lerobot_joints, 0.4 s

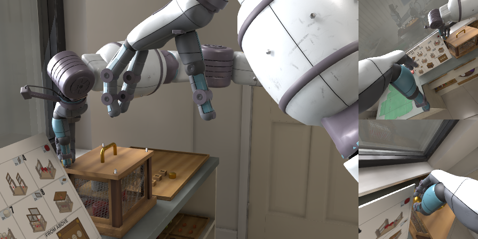R joints 123 -12 -91 51 64 -108 117, 838 226 190, -2 4 -100, 52 -85 -4, 18, tips 20 38 153, 34 76 155, 9 76 154. L joints 12 79 65 121 90 -103 19, 460 547 410, 0 1 -100, -100 2 0, 119, tips 21 14 152, 30 -130 154, 6 -130 154. Torso joints 428. Base. Camera 230 1171 543, 30 -93 -23, -95 -31 0
{"right_j1.pos": 122.7, "right_j2.pos": -12.4, "right_j3.pos": -91.3, "right_j4.pos": 51.0, "right_j5.pos": 64.1, "right_j6.pos": -108.2, "right_j7.pos": 116.5, "right_grip.pos": 15, "right_thumb_x.pos": 20.3, "right_thumb_y.pos": 38.4, "right_thumb_z.pos": 152.8, "right_index_x.pos": 33.9, "right_index_y.pos": 76.4, "right_index_z.pos": 154.8, "right_middle_x.pos": 8.9, "right_middle_y.pos": 76.5, "right_middle_z.pos": 154.1, "left_j1.pos": 11.5, "left_j2.pos": 78.7, "left_j3.pos": 65.0, "left_j4.pos": 120.5, "left_j5.pos": 90.1, "left_j6.pos": -102.7, "left_j7.pos": 19.5, "left_grip.pos": 100, "left_thumb_x.pos": 21.4, "left_thumb_y.pos": 13.5, "left_thumb_z.pos": 151.9, "left_index_x.pos": 29.9, "left_index_y.pos": -129.6, "left_index_z.pos": 153.6, "left_middle_x.pos": 5.8, "left_middle_y.pos": -130.1, "left_middle_z.pos": 154.5, "t1.pos": 427.7, "forward.pos": 0.0, "left.pos": 0.0, "turn_left.pos": 0.0}

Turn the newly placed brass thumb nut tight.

{"right_j1.pos": 122.8, "right_j2.pos": -13.2, "right_j3.pos": -91.3, "right_j4.pos": 49.6, "right_j5.pos": 64.1, "right_j6.pos": -108.8, "right_j7.pos": 116.5, "right_grip.pos": 17, "right_thumb_x.pos": 20.2, "right_thumb_y.pos": 36.5, "right_thumb_z.pos": 153.1, "right_index_x.pos": 34.1, "right_index_y.pos": 78.2, "right_index_z.pos": 155.0, "right_middle_x.pos": 8.9, "right_middle_y.pos": 77.4, "right_middle_z.pos": 154.1, "left_j1.pos": 11.6, "left_j2.pos": 78.6, "left_j3.pos": 65.0, "left_j4.pos": 120.5, "left_j5.pos": 90.2, "left_j6.pos": -102.7, "left_j7.pos": 19.4, "left_grip.pos": 100, "left_thumb_x.pos": 21.4, "left_thumb_y.pos": 13.5, "left_thumb_z.pos": 151.9, "left_index_x.pos": 29.9, "left_index_y.pos": -129.6, "left_index_z.pos": 153.6, "left_middle_x.pos": 5.8, "left_middle_y.pos": -130.1, "left_middle_z.pos": 154.5, "t1.pos": 427.7, "forward.pos": 0.0, "left.pos": 0.1, "turn_left.pos": 0.0}
